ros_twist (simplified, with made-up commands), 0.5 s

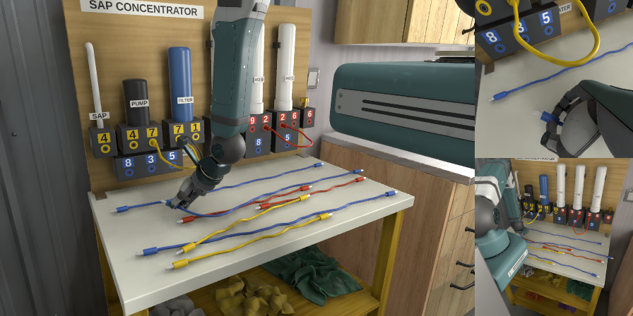R 549 264 33, 15 73 -67, 71 -55 -44, 1, tips 18 35 106, 19 58 107, 6 45 63. Camera -136 478 404, 82 -48 -32, -51 -86 1

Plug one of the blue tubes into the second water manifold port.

twist: {linear: {x: 0.098, y: -0.012, z: 0.002}, angular: {x: 0.24, y: 0.28, z: -0.57}}
gripper: {position: 0.000}
thumb: {thumb_x: 0.000, thumb_y: 0.000, thumb_z: 0.000}
index: {index_x: 0.000, index_y: 0.000, index_z: 0.000}
middle: {middle_x: 0.000, middle_y: 0.000, middle_z: 0.000}
